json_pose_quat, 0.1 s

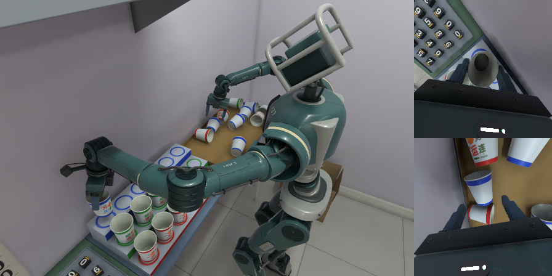R 504 -219 966, 17 4 -98, -96 -22 -18, 80. L 522 535 1053, 20 16 -97, 62 -79 0, 60. Base. Camera -64 815 1703, 41 -69 -60, -86 -51 -1
{"right": {"position": [0.504, -0.219, 0.966], "rotation": [0.071, -0.778, 0.622, -0.056], "gripper": 0.080}, "left": {"position": [0.522, 0.535, 1.053], "rotation": [0.041, -0.937, -0.325, -0.122], "gripper": 0.060}, "base": [0.000, 0.000, 0.000]}

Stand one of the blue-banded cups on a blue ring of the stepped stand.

{"right": {"position": [0.504, -0.219, 0.964], "rotation": [0.070, -0.777, 0.623, -0.056]}, "left": {"position": [0.523, 0.534, 1.052], "rotation": [0.041, -0.937, -0.324, -0.122], "gripper": 0.058}}
